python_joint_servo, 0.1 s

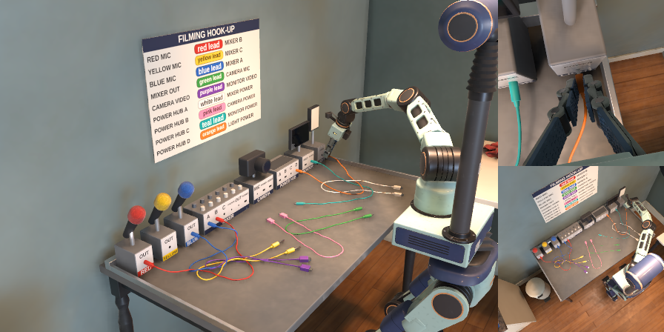R joints 59 71 48 54 -47 43 -24, 666 -462 58, 45 -14 -88, 3 -98 17, 10. Torso joints 332. Base. Camera -370 1453 899, 57 -73 -39, -79 -61 -3
arm.servo_j([1.031, 1.245, 0.834, 0.949, -0.817, 0.747, -0.420])
arm.gripper.move(0.010)
torso.move(0.332)
base.move(0.000, 0.000, 0.000)

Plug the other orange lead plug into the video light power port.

arm.servo_j([1.014, 1.259, 0.834, 0.916, -0.814, 0.760, -0.427])
arm.gripper.move(0.000)
